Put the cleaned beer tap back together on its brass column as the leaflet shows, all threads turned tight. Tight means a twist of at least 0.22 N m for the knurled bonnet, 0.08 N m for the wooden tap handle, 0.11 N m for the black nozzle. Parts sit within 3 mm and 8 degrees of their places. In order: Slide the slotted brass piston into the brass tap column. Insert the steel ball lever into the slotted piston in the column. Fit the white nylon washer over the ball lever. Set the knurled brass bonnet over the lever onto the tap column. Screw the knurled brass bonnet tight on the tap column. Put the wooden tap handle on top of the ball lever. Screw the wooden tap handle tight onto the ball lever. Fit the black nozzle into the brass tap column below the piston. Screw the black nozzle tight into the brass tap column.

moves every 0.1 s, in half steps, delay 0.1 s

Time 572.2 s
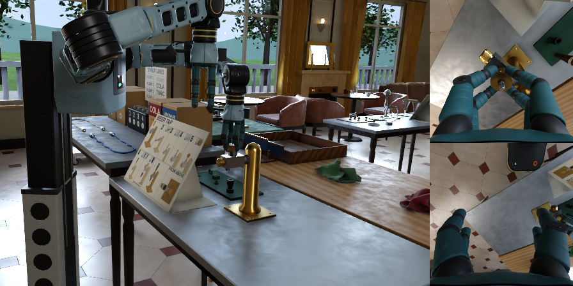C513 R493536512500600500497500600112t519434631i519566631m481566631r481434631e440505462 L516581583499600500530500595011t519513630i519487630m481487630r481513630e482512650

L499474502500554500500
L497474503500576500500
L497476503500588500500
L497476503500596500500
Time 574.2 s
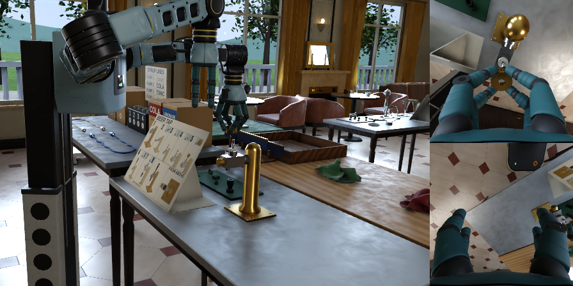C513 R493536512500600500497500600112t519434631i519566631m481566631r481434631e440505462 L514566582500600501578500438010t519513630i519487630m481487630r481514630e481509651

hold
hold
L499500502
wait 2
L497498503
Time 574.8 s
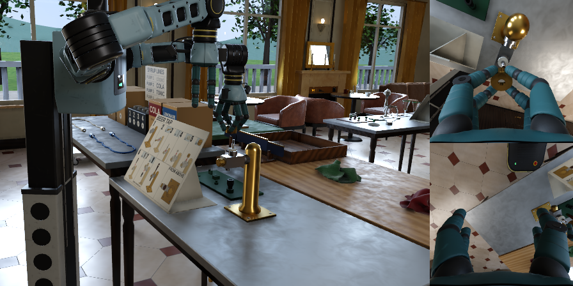C513 R493536512500600500497500600112t519434631i519566631m481566631r481434631e440505462 L514566582500600500578500438010t519513630i519487630m481487630r481514630e481509651

Li501518492m501516493r501483493
L499504504
L506516509501502498500
L511524509
L511524509
L506520507
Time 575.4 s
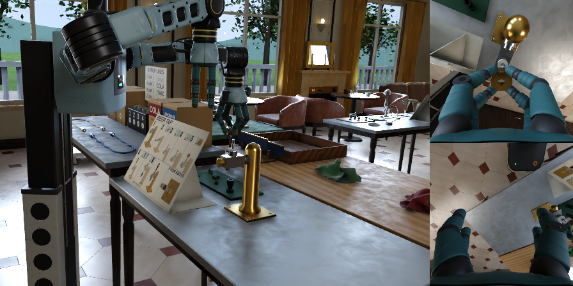C513 R493536512500600500497500600112t519434631i519566631m481566631r481434631e440505462 L515569583501600501578500437010t519513630i519487630m481487630r481513630e481510651

L502518506
L499518504
L497522503
L499530502
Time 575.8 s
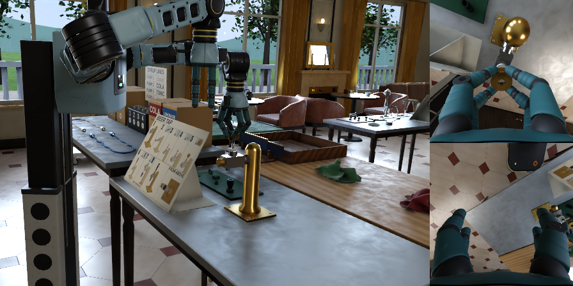C513 R493536512500600500497500600112t519434631i519566631m481566631r481434631e439505462 L516572583501600501578500437010t519513630i519487630m481487630r481513630e481512652

L498536501499500498500
L499534502499482498500
L497526503499450498500
L499516502500420500500
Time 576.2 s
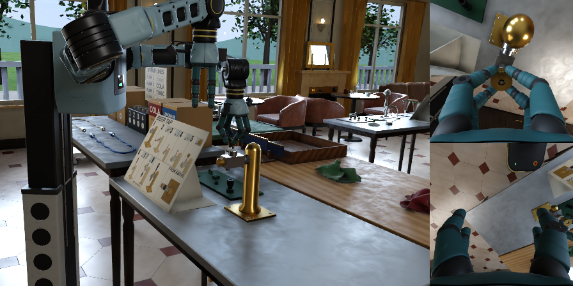C513 R493536512500600500497500600112t519434631i519566631m481566631r481434631e440505462 L516578583501600501581500441010t519513630i519487630m481487630r481513630e482514651

L498510501500402500500
L496508499500396500500
L493512498500396500500
L496514499500396500500e500502494
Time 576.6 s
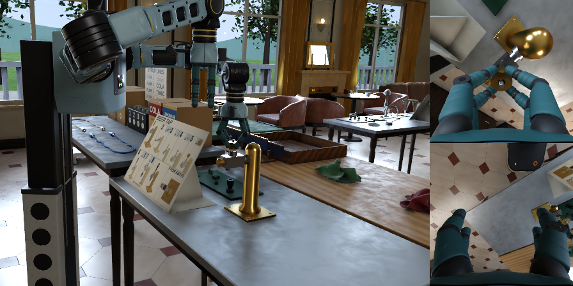C513 R492536512500600500497500600112t519434631i519566631m481566631r481434631e440505462 L516579583501600502600499491010t519513630i519487630m481487630r481513630e482515650

L497508503500396500500e502496491
L497502505500394500500
L498504507500394500500
L499504504500394500500
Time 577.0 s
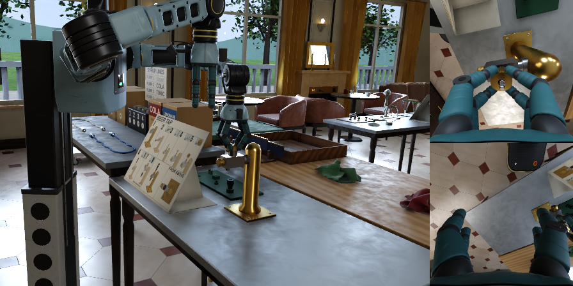C513 R493537512500600500497500600112t519434631i519566631m481566631r481434631e439504462 L516581583500600502584499555010t519513630i519487630m481487630r481513630e482514650

L499504504501396502500
L498504501501404502500
L496500501500420500500
L496500501500444500500
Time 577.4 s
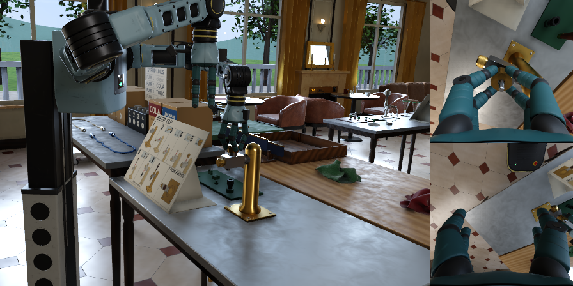C513 R493536512500600500497500600112t519434631i519566631m481566631r481434631e439504462 L516582583498600502547499588010t519513630i519487630m481487630r481513630e482514649

L496502501
L496504501500488500500
L494502502500496500500
hold
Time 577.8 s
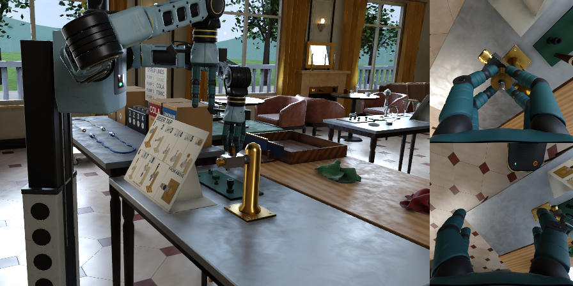C513 R493536512500600500497500600112t519434631i519566631m481566631r481434631e439504462 L516582583498600501530499596010t519513630i519487630m481487630r481513630e482515649

hold
hold
L495502503500548500500
L495502503500596500500
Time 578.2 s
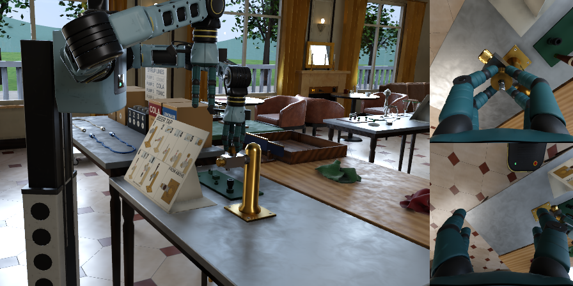C513 R493536512500600500497500600112t519434631i519566631m481566631r481434631e439504462 L516582583499600501533499594010t519513630i519487630m481487630r481513630e482515649

L495502503500634500500
L495502503500648500500
L495502503500652500500
L495502505500654500500
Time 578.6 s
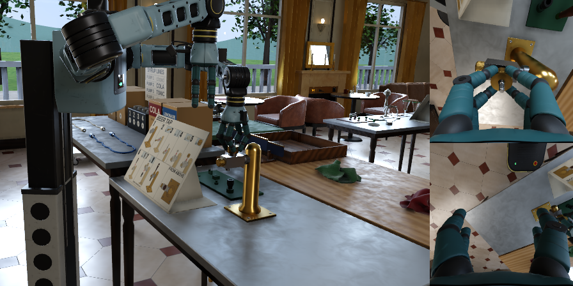C513 R493536512500600500497500600112t519434631i519566631m481566631r481434631e439504462 L516582583500600502590499544010t519513630i519487630m481487630r481513630e482515650

L497502505500654500500
L497502505500654500500
L497502505500654500500
L497502505500654500500
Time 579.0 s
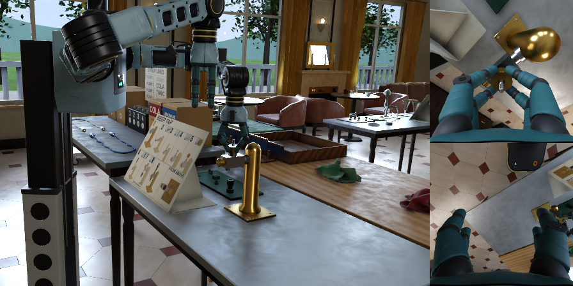C513 R493536512500600500497500600112t519434631i519566631m481566631r481434631e439504462 L516582583501600501592499460010t519513630i519487630m481487630r481513630e482516651

L499502504500654500500
L499502504500654500500
L499502504500654500500
L499502502499654498500i501517492m501515493r501483492
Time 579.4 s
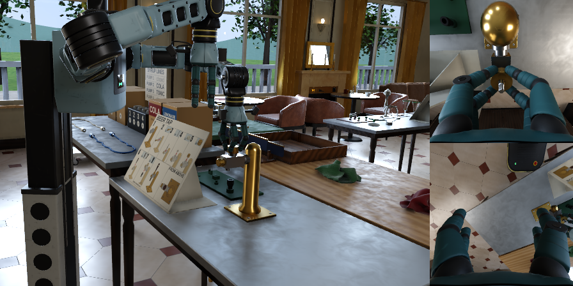C513 R493536512500600500497500600112t519434631i519566631m481566631r481434631e439504462 L516582583502600500529499404010t519513630i519487630m481487630r481513630e482516651

L499502502499652498500
L499502502500652500500
L499502502500652500500
L499502502500654500500
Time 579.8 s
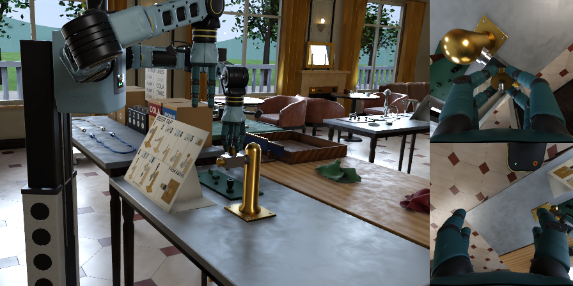C513 R493536512500600500497500600112t519434631i519566631m481566631r481434631e439504462 L516582583501600499447500415010t519513630i519487630m481487630r481513630e481517652

L498502501500654500500
L498502501500654500500
L498502501500654500500
L498502501498654501500
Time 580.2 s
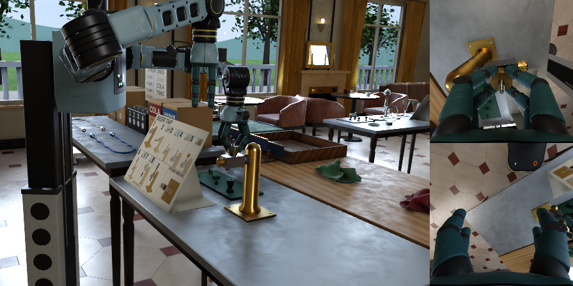C513 R493536512500600500497500600112t519434631i519566631m481566631r481434631e439504462 L516582583500600498401500486010t519513630i519487630m481487630r481513630e482518651

L496502501498654501500
L496502501500648500500t500493497i501513494m501512495r501487494
L496502501500626500500t500498499i500505498m500504498r500496498
L496502501500598500500t500501500i500499500m500499500r500501500
